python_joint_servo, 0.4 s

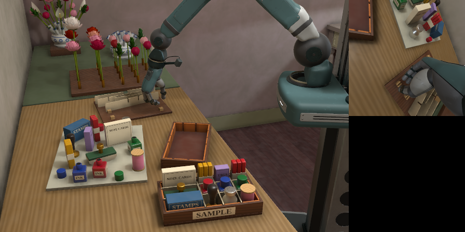R joints 6 37 100 31 -47, 577 -65 63, -27 -42 -87, 72 52 -47, 16, tips 15 31 125, 21 62 125, 4 63 125. Torso joints 618. Base. Camera 348 1249 637, 12 -89 -44, -99 -12 -2
arm.servo_j([0.097, 0.639, 1.746, 0.537, -0.822])
arm.gripper.move(0.016)
arm.move_thumb(0.015, 0.031, 0.125)
arm.move_index(0.021, 0.062, 0.125)
arm.move_middle(0.004, 0.063, 0.125)
torso.move(0.618)
base.move(0.000, 0.000, 0.000)

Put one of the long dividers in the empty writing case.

arm.servo_j([0.120, 0.718, 1.583, 0.759, -1.126])
arm.move_middle(0.004, 0.063, 0.126)
